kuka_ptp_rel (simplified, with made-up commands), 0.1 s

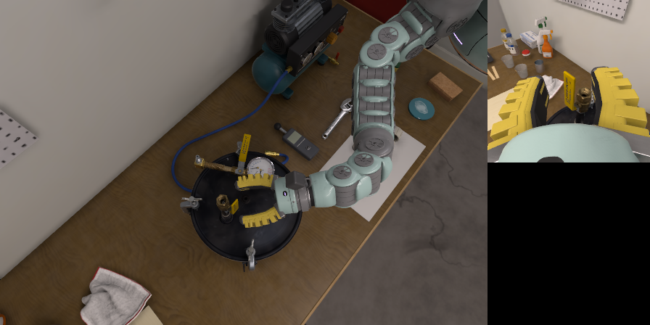R joints -18 25 -28 8 -84 -25 -126, 715 376 526, 98 0 -22, 4 -99 16, 47. Torso joints 840. Camera 736 533 1112, -4 -38 -92, -99 11 0

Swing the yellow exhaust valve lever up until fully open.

PTP_REL {A1 -2.00, A2 -0.66, A3 -0.22, A4 1.03, A5 -2.14, A6 -0.37, A7 -0.96}
GRIP(69.8)
